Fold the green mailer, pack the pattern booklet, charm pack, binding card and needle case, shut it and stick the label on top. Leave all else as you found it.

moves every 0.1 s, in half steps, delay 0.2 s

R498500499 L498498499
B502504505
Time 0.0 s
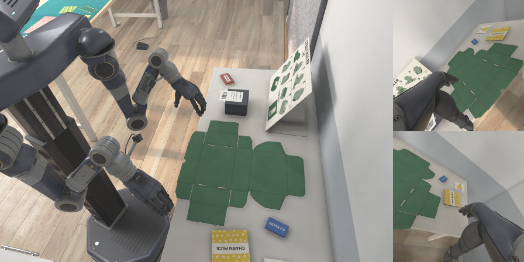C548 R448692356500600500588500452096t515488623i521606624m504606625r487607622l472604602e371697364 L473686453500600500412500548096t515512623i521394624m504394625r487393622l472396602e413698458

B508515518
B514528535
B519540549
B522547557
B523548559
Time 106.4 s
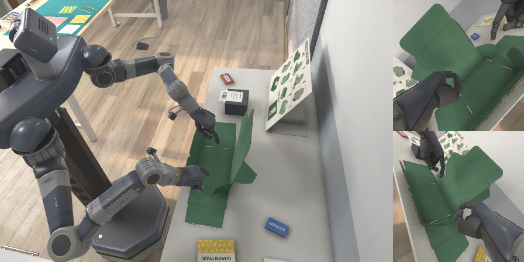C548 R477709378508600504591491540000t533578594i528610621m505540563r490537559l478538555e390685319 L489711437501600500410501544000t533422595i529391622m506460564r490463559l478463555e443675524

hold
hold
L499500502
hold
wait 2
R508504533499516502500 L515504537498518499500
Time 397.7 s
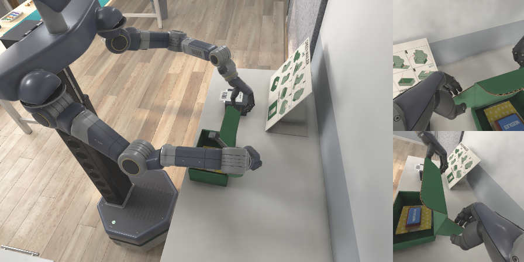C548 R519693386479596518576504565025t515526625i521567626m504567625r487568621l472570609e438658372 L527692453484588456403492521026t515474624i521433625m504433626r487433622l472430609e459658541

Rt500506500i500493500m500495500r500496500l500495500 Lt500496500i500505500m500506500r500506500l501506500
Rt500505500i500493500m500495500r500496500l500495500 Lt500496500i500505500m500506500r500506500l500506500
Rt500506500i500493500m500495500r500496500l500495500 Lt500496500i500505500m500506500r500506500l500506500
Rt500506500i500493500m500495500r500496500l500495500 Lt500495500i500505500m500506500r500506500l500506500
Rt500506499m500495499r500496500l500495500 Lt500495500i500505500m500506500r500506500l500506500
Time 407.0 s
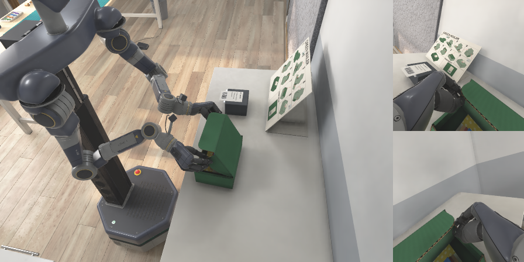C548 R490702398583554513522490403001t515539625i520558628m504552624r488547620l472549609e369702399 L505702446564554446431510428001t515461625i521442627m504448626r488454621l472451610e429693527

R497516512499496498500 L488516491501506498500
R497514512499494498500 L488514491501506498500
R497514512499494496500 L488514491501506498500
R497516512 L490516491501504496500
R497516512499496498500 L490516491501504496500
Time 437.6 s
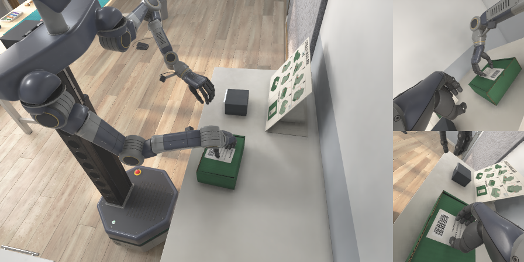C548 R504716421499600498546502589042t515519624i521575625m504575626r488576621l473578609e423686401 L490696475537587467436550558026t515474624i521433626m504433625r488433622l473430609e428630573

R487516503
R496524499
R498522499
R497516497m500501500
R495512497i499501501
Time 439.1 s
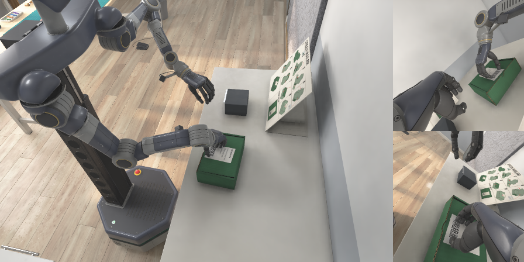C548 R495718424500600498546502589040t515519624i521574625m505573624r488576621l473578609e414691402 L489695475537587466436550558026t515474624i521433626m504433625r488433622l473430609e428630573

Rm499503501
hold
Ri501502501m499504502
hold
Rm500504502
Rm500504502
Ri501503501
Rm500505502 L501500496
hold
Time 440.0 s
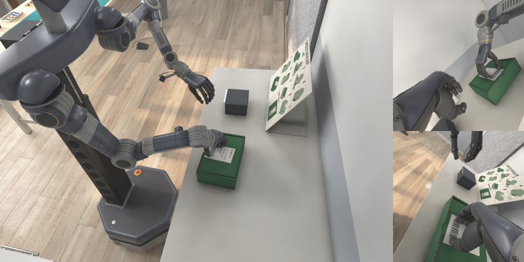C548 R495718424500600499546501589040t515519624i521574625m504574625r488576621l473578609e414692402 L489695475537587466436550558026t515474624i521433626m504433625r488433622l473430609e428630573

Ri500503501
Rm499505502
hold
R495510497499500502500
R493496496502498501500m499505502
R488488497502498501500i500503500
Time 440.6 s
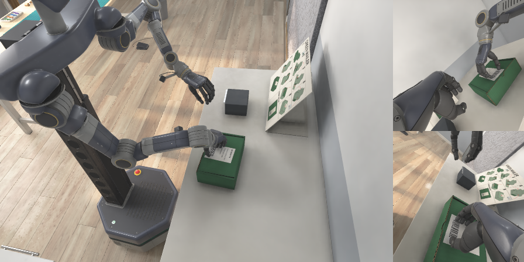C548 R495718424500600499546501589041t515519624i521575626m504575625r488576621l473578609e414692402 L490695475537587466436550558026t515474624i521433626m504433625r488433622l473430609e428630572

R484484500502500499500i500500499m500503500
R484492500i500498499m501498499
R489508501m501496498
R496518499
R496522499e496502507
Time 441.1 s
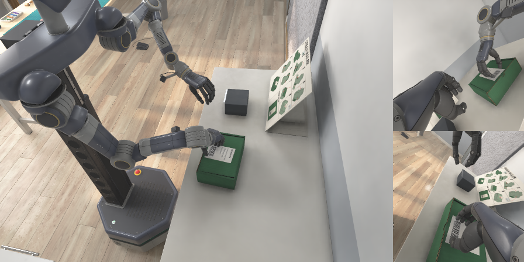C548 R492716424501600501545498589043t515519624i521576625m504578626r488576621l473578609e412693402 L490695475537587466436550558026t515474624i521433626m504433625r488433622l473430609e428630573

R496516499
R496516499
R499508498
R501494496
R508484494t500500501m500500501
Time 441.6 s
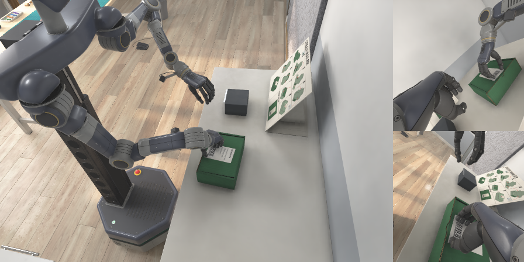C548 R492718424501600501545499589042t515518624i521576625m504575625r488576621l473578609e411693403 L490695475537587466436550558026t515474624i521433626m504433625r488433622l473430609e428630572

R519478493
R530484489
R537492487
R530502487t500500499
R516514494
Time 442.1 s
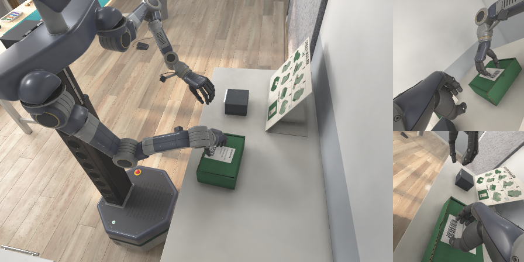C548 R498715422501600501545499589042t515518625i521576625m504576626r488576621l473578609e418689402 L490695475537587466436550558026t515474624i521433626m504433625r488433622l473430609e428630573

R505520497
R499520498
R496516499
hold
R499508498t500500501
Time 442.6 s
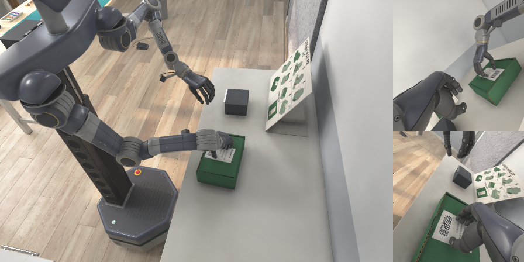C548 R501718421501600502545498589042t515518624i521576625m504575625r488576621l473578609e419688402 L490695475537587466436550558026t515474624i521433626m504433625r488433622l473430609e428630573

R501494496m500501500
R508486494
R521482491
R532484488
R539490486
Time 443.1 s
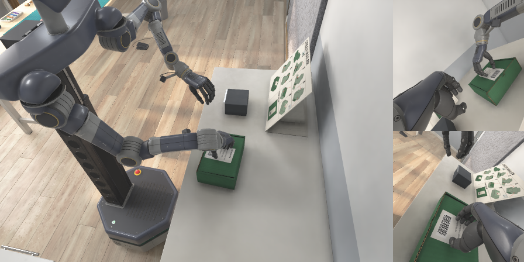C548 R503717421501600501545499589042t515518625i521576625m504576625r488576621l473578609e421687402 L490696475537587466436550558026t515474624i521433626m504433625r488433622l473430609e428630572

R532500488
R519512493
R505518495
R501518498
R498514499
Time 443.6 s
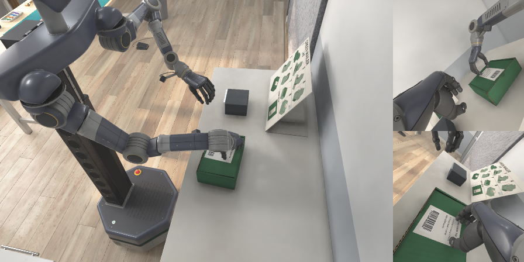C548 R512717418500600501545499589043t515518625i521576625m504576625r488576621l473578609e428681400 L490696475537587466436550558026t515474624i521433626m504433625r488433622l473430609e428630573

R496516499
Rt499501499
hold
hold
hold
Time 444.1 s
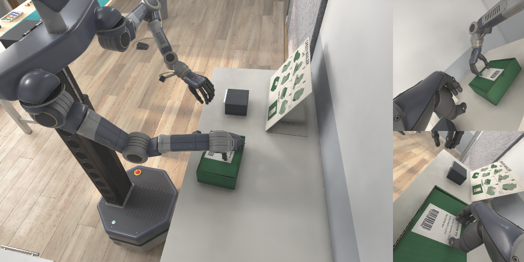C548 R512717418501600501546499589043t516517625i521576625m504576625r488576621l473578609e429680400 L489695475537587466436550558026t515474624i521433626m504433625r488433622l473430609e428630573

R495494497t499504500i500499500 L500494516508500508500t500505500i500495500m500495500r500495500l500495500
R493476494t499500500i500502500m500503500r500503500l500503501 L503488536516500517500t500513500i500487500m500486500r500488500l500487500
R486458484502506501500t500492501i500509501m500509501r500509500l500509500 L502484540518500519500t500521501i500479500m500482501r500484501l500482500
R476454473500512500500t500486500i500514500m500512500r500513500l501509500 L498486531512498516500t500517500m500483500r500485500
R481472478t500488500m500510500l500509499 L496492514506498508500r500489500
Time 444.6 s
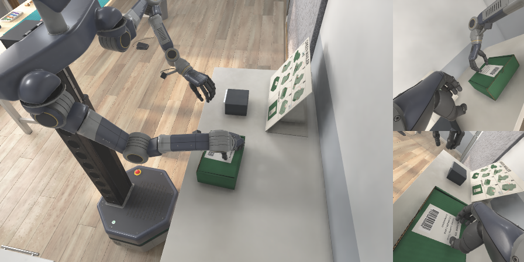C548 R512714417501600501546499589044t515518624i521576625m504577625r487578621l472580610e428681399 L490694480530592473432540562043t515482624i521424626m504424625r487424622l473421609e432613570

R491490494
L500500500m500499500l500499500
hold
Ll500498500
L496498499
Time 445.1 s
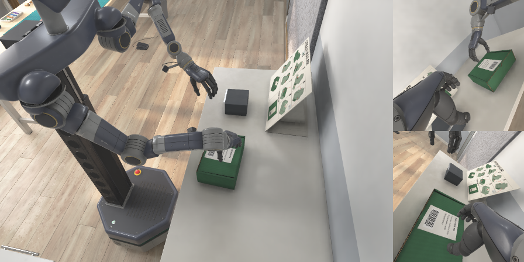C548 R509710414501600501550499587069t515505624i521589625m504589625r487589621l472591609e427682399 L490693483525594477429534562070t515496624i521411626m504410625r487411622l473410609e432607568

hold
R496496499
R496498499
hold
hold
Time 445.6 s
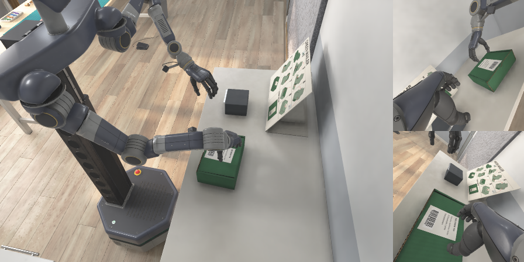C548 R509709414501600501550499587069t515505624i521589625m504589625r487590621l472591608e427682399 L490693483525594477430534563070t515496624i521411626m504411625r487411622l473410609e432607568

hold
R477480469500512500500
R457460437500524500500
R447458426500528500500
R445464427499528502500
R443472427499528502500
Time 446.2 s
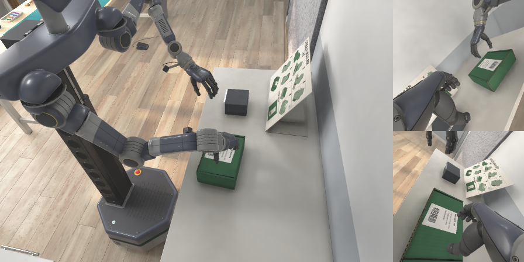C548 R503704405501600501560499580069t515505624i521589625m504589625r487590621l472591609e422686397 L490693483525594477430534563070t515496624i521411626m504411625r487411622l473410609e432607568

R439478428499530502500
R436482429499530502500e470518496
R435482427499530502500
R434482429500530500500
R434484429500530500500
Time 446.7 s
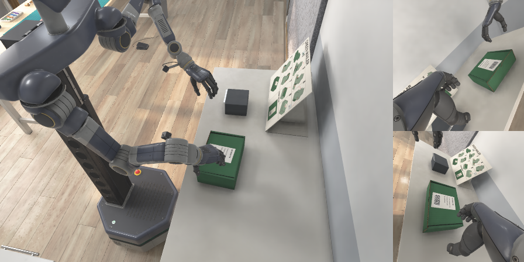C548 R487697386501600500580499560069t515505624i521589625m504589625r487590621l472591609e413692394 L490693483525594477430534563070t515496624i521411626m504411625r487411622l473410609e432607568

R434484429499530502500
R439486432499528502500
R463492459499516502500
hold
R498498499
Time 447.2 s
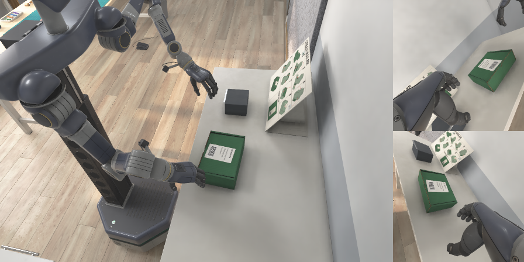C548 R471693368501600500593499538069t515505624i521589625m504589625r487590621l472591609e407695392 L490693483525594477430534563070t515496624i521411626m504411625r487411622l473410609e432607568

R500498500500500500500
hold
R498500499
hold
hold
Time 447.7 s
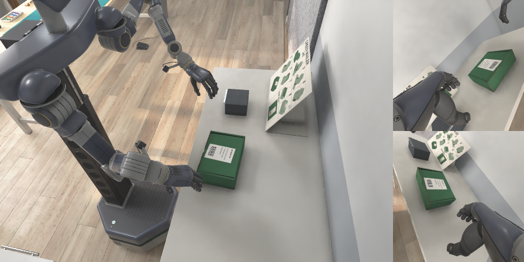C548 R470693367500600500593500536069t515505624i521589625m504589625r487590621l472591609e407694391 L490693483525594477430534563070t515496624i521411626m504411625r487411622l473410609e432607568

hold
hold
hold
hold
hold
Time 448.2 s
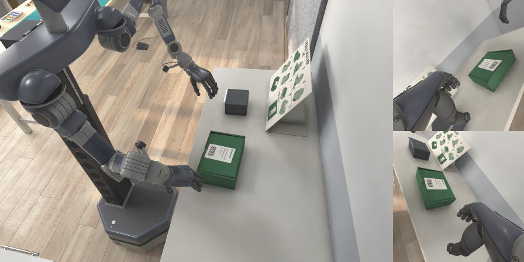C548 R470693367500600500593500536069t515505624i521589625m504589625r487590621l472591609e407694392 L490693483525594477430534563070t515496624i521411626m504411625r487411622l473410609e432607568

done
